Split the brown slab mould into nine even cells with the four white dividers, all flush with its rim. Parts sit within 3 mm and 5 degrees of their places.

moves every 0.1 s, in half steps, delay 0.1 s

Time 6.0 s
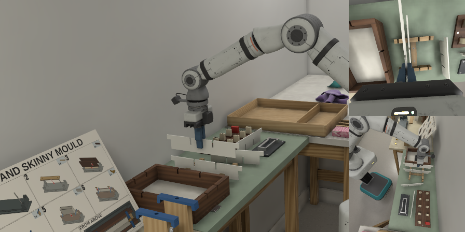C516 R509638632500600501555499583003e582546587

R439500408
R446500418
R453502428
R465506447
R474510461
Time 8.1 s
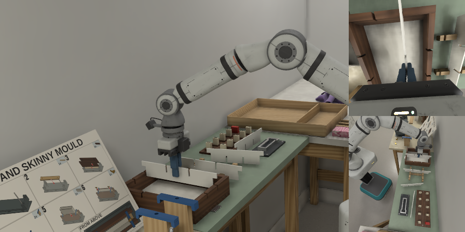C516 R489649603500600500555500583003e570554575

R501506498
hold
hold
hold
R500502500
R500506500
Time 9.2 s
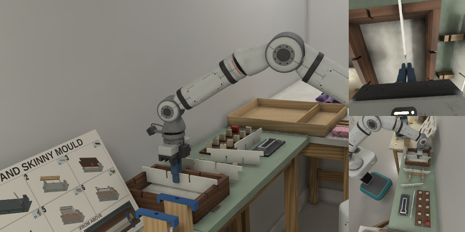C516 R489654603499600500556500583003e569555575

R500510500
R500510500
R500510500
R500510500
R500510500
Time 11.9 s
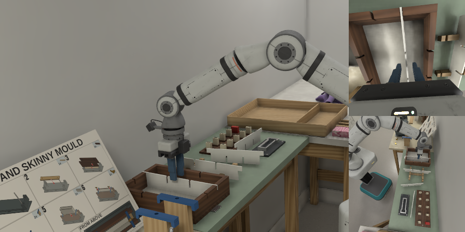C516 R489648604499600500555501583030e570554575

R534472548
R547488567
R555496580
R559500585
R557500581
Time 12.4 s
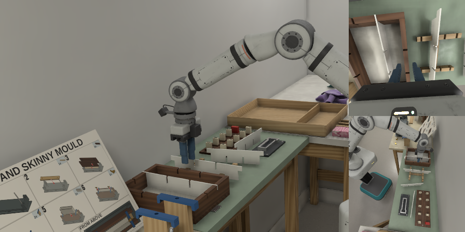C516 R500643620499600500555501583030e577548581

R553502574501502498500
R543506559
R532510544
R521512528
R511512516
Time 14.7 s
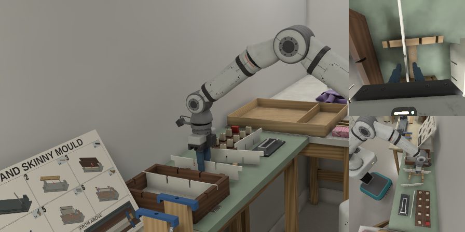C516 R512659637500600500555500583030e579553593

hold
R500498500500500500470
hold
hold
hold
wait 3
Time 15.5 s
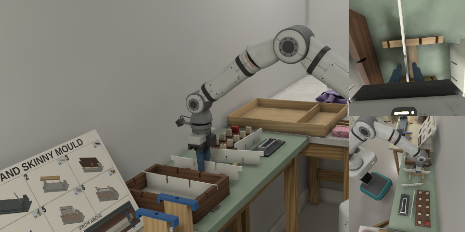C516 R512659638500600500555500583024e579553593

hold
hold
hold
R501498498
R501486498
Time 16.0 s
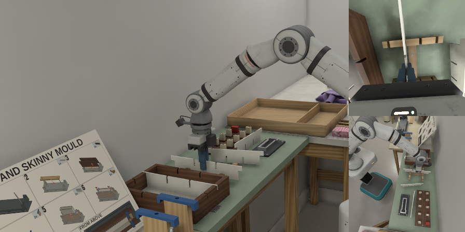C516 R512659638500600500555500583003e579553593

R500470500
R500444500
R500424500
R496420495
R491436486
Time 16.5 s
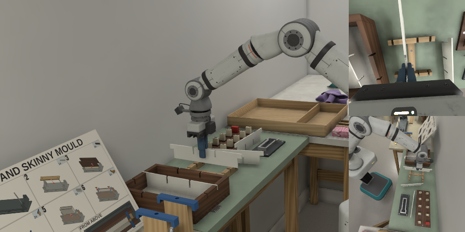C516 R512646637500600500555500583003e582549591

R476462465
R464484444
R453494426
R446498415
R442500413
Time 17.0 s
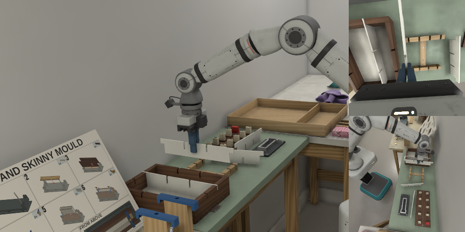C516 R503639624500600500555500583003e581546585

R441500412
R442500413
R444500414
R451502422
R458504432
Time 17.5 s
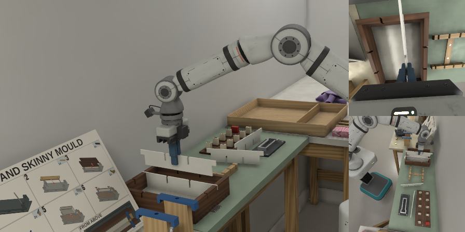C516 R488639601500600500555500583003e572550574

R468506449
R474510464
R485512479
R494510491
R500510497
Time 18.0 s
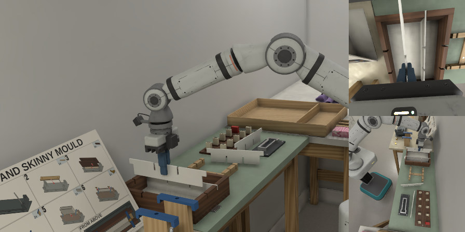C516 R481641590500600500555500583003e567555568

R500508500
R500506500
R502502501
hold
hold
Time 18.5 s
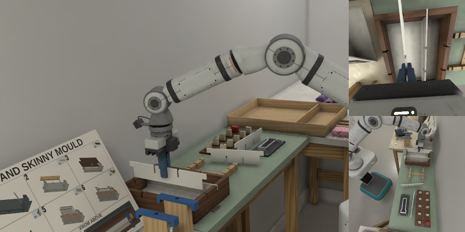C516 R481643590500600500555500583003e566556568

hold
R500504500
R499510502
R499518502
R499524502
R502528501
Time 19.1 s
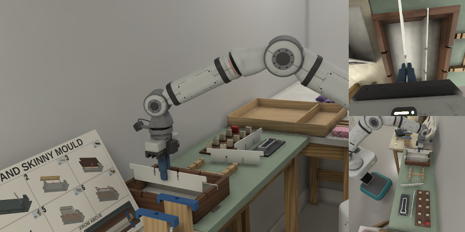C516 R481646590500600500555500583003e566557569

R500526500
R500518500
R500512500
hold
hold
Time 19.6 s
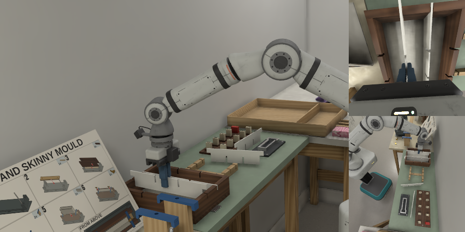C516 R481651591500600500555500583003e564559569

hold
R501502498
R500506497
R500510497
R500512500
R500512500
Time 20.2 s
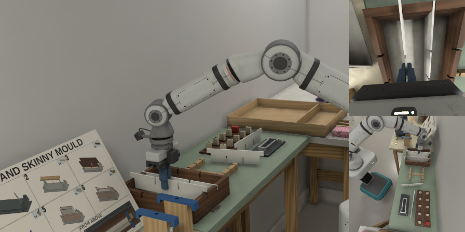C516 R480653590500600500555500583003e564559569

R500510500
R500510500
R500510500
R500512500
R500510500
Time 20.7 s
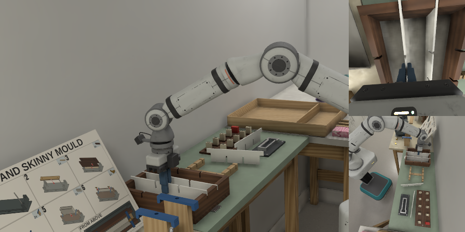C516 R480656590500600500555500583003e563561569

R501510498
R501510498
R500508500
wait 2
R500500500
hold
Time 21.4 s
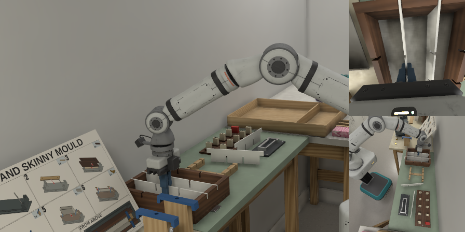C516 R480658590500600500555500583003e563562569

hold
hold
R500500500500500500515
hold
hold
hold
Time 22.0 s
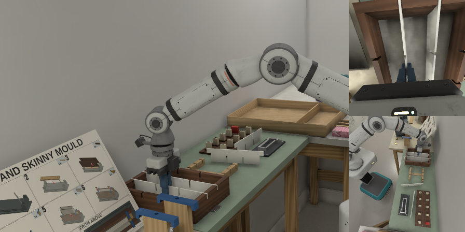C516 R480658590500600500555500583012e563562569

hold
hold
R500496500
R500486500
R502468501
R502442501
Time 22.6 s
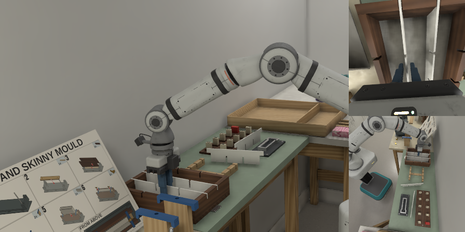C516 R480656590500600500555500583018e563561569

R507432508
R520444520500498500500
R537464537500496500500
R554484555500496500500
R567496567500496500500
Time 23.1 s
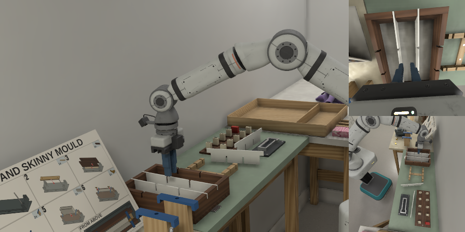C516 R486643596500600500554500584018e569553571

R574500572500494500500
R576498576500494500500
R576498576501494498500
R576500576501494498500
R574500575500494500500
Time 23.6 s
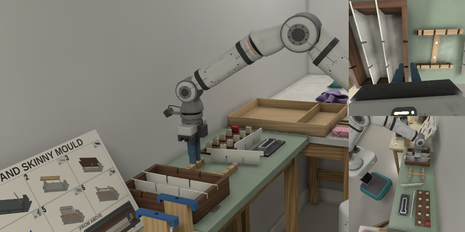C516 R508643618500600500549500587018e582542581

R574498575500494500500
R574498575500494500500
R574500575501494498500
R576500576501494498500
R574500575500494500500
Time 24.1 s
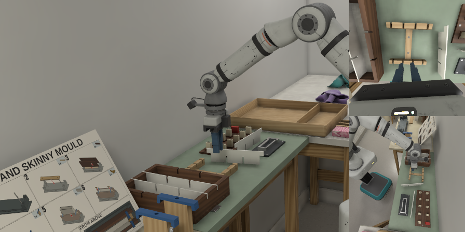C516 R526643636500600500544500590018e591539587

R574500575500494500500
R569500571501494498500
R564502562501494498500
R554506552500496500500
R540510540500498500500
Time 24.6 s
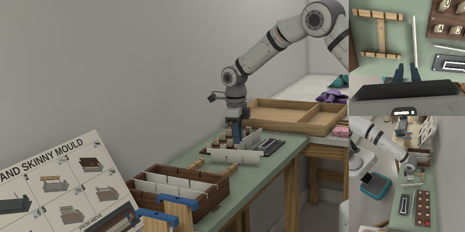C516 R546643656499600500539500592018e601537597

R527514527
R514516515501498498500
R506516505
R502512501
R500508500
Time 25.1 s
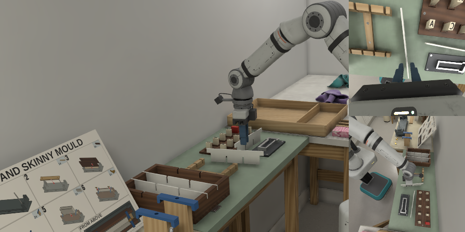C516 R550647659500600500538500593018e602539600

R500506500
hold
hold
hold
R486508505
R473520510
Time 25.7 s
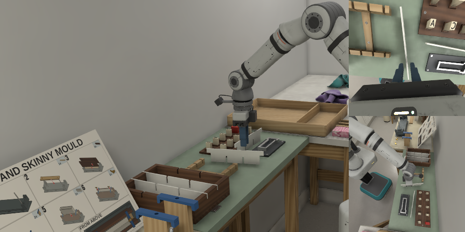C516 R550648660500600500538500592018e601539600

R467534511
R472540511500498500500
R478542509
R486540505
R493528502
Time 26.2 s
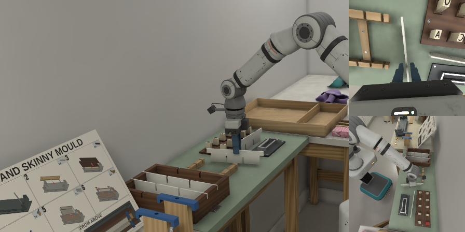C516 R542658662500600500537500593018e594549605

R500516500
R501508498
hold
R500500500
hold
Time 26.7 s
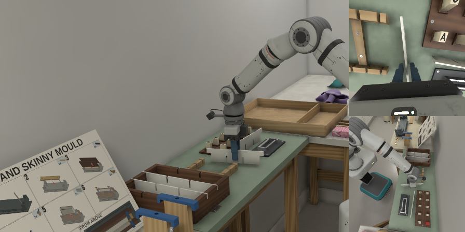C516 R542661663500600500537500593018e594550606

R500498500500500500482
hold
hold
hold
R500498500
R500486500
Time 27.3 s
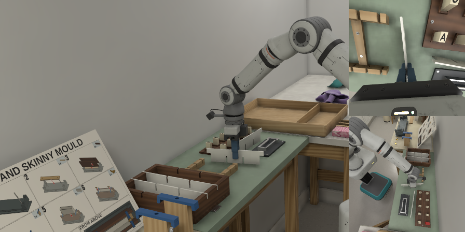C516 R542661663500600500537500593003e594550606

R500470500
R501444498
R500422500
R500414497
R496424495500496500500
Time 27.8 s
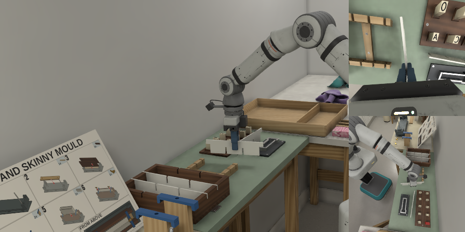C516 R542650663500600501537499593003e596545603

R487450481500488500500
R478474466500480500500
R467490451500472500500
R461498439500468500500
R455500432500464500500
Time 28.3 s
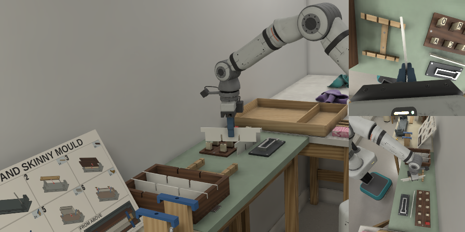C516 R537639656500600501524499597003e597540597

R455498432499462502500
R455500432499462502500
R457500434500464500500
R455500432500464500500
R455498432498462499500
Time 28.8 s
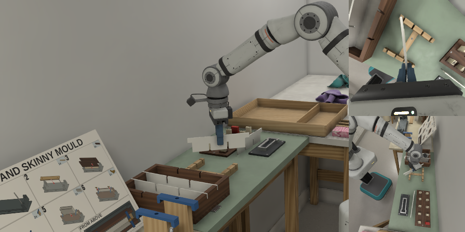C516 R525639638500600501490499600003e592538588

R457498434498462499500
R454500434500462500500
R454500434499462502500
R455500432499464502500
R457500434500464500500
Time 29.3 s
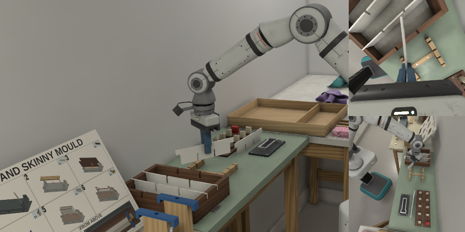C516 R513639620500600501456499590003e587539580

R457498434500462500500
R454498434500462500500
R456500435500464500500
R461502442500468500500
R468502449499472502500
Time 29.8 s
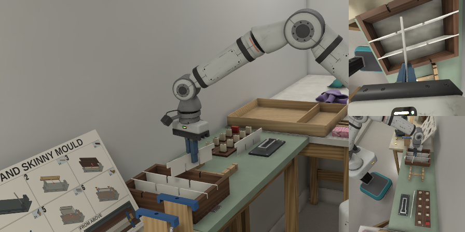C516 R501639602500600501428499570003e580541573

R476506462499478502500
R483510473500486500500
R489512484500492500500
R495512494
R498510499
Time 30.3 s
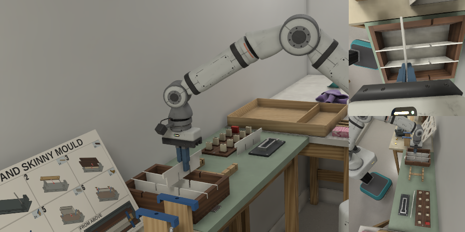C516 R495641593500600501417499556003e576544569

R500508500
R501506498
hold
hold
hold
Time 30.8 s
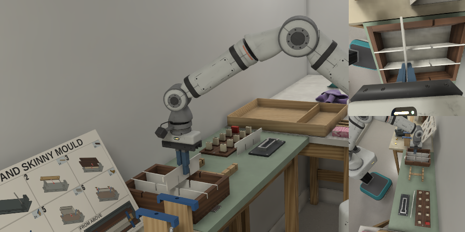C516 R495643592500600501417499556003e576545569

R502502497
R502504494
R500510493
R502516494
R502522497
R501524498
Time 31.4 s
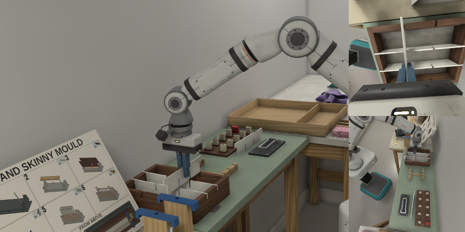C516 R495645591500600501417499556003e575545568

R500524500
R500522500
R500516500
R500510500
hold
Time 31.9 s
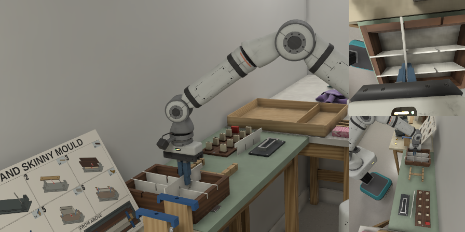C516 R495651591500600501417499556003e573547569

R500502500
hold
hold
hold
R500502500502498501500
R499508502
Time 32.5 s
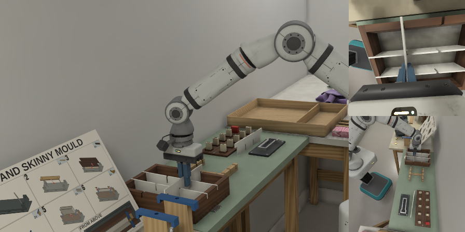C516 R495652591500600501417499556003e573547569

R499510502
R500510500
R500510500
R501510498
R500510500
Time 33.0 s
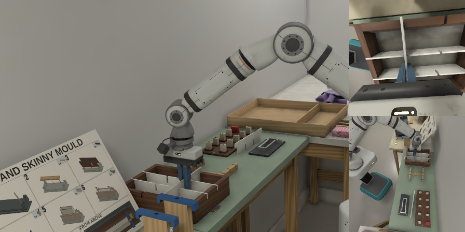C516 R495654591499600501416499555003e572549569

R500510500
R500510500
R500510500
R500510500
R500510500
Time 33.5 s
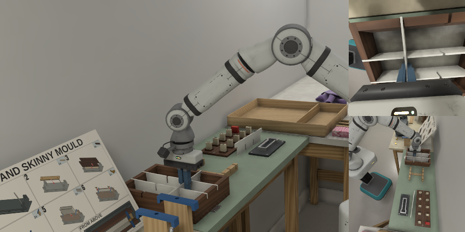C516 R495658591499600501416499555003e571550569

R500510500
R500512500
hold
R500500500
hold
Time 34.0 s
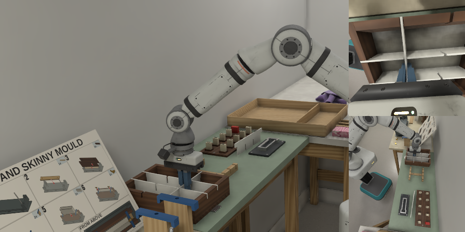C516 R495658591499600501417498555003e571550569

hold
hold
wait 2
R500500500500500500515
hold
hold
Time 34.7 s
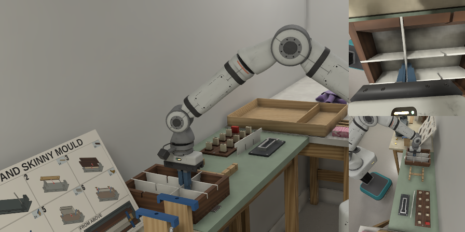C516 R495658591499600501417499555009e571550569

hold
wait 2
R500496500
R500484500
R500466500
R502444501
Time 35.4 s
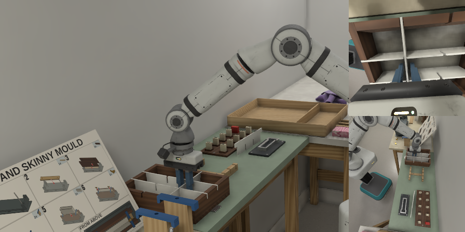C516 R495657591499600501417499555018e571550569

R507432508
R517444525
R527466545
R539486568498502499500
R548494583
